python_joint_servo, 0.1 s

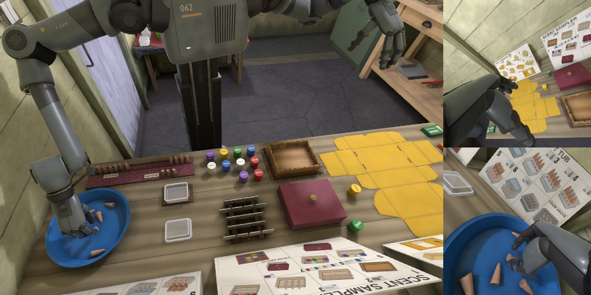R joints -14 81 -29 96 55 -15 26, 439 -530 864, -2 1 -100, 100 1 -2, 9, tips 16 28 123, 25 64 125, 6 44 75, -13 40 67. L joints -25 60 57 126 -106 92 -167, 373 420 1226, 1 0 -100, -98 -17 -1, 96, tips 17 13 122, 29 -106 123, 6 -107 125, -18 -107 121. Torso joints 788. Base. Camera 795 -207 1551, -59 21 -78, 35 94 -1
right.servo_j([-0.238, 1.414, -0.502, 1.681, 0.956, -0.265, 0.450])
right.gripper.move(0.009)
right.move_thumb(0.016, 0.028, 0.123)
right.move_index(0.025, 0.064, 0.125)
right.move_middle(0.006, 0.044, 0.075)
right.move_ring(-0.013, 0.040, 0.067)
left.servo_j([-0.442, 1.043, 0.989, 2.205, -1.859, 1.601, -2.914])
left.gripper.move(0.096)
left.move_thumb(0.017, 0.013, 0.122)
left.move_index(0.029, -0.106, 0.123)
left.move_middle(0.006, -0.107, 0.125)
left.move_ring(-0.018, -0.107, 0.121)
torso.move(0.788)
base.move(0.000, 0.000, 0.000)

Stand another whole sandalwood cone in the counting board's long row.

right.servo_j([-0.229, 1.400, -0.509, 1.672, 0.951, -0.269, 0.445])
right.move_thumb(0.016, 0.029, 0.123)
right.move_index(0.026, 0.064, 0.125)
right.move_middle(0.006, 0.044, 0.074)
left.servo_j([-0.441, 1.046, 0.985, 2.203, -1.860, 1.600, -2.913])
